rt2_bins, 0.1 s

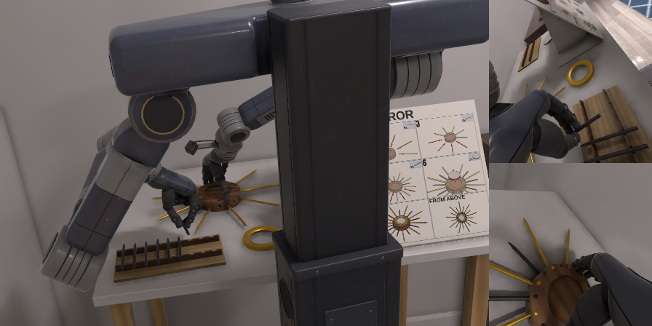R 532 82 833, -1 1 -100, 97 24 -1, 96, tips 17 -18 120, 21 110 122, 4 109 124, -12 104 122, -28 101 104. L 335 193 866, -1 3 -100, -12 99 3, 1, tips 15 -38 124, 23 -54 125, 7 -55 125, -10 -42 56, -22 -41 51. Base. Camera -773 248 1479, 90 -17 -40, -22 -97 -9

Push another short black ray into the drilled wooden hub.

0 129 128 128 129 128 140 0 128 128 128 128 128 128 128 128 128 128 128 128 128 128 128 137 130 127 130 129 142 255 128 128 128 128 128 128 128 128 128 128 128 128 128 128 128 128 128 128
